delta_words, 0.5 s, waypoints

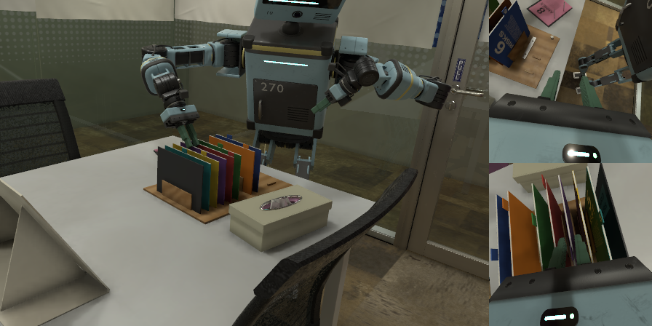R -134 412 1279, 47 76 -44, -69 0 -73, 18. L 281 314 1469, -59 71 38, 54 1 84, 39. Base. Camera 576, 2 34 94, 100 -7 0

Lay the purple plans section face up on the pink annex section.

R right 12 down 22 near 12 tipaway 0 L right 0 B500500500
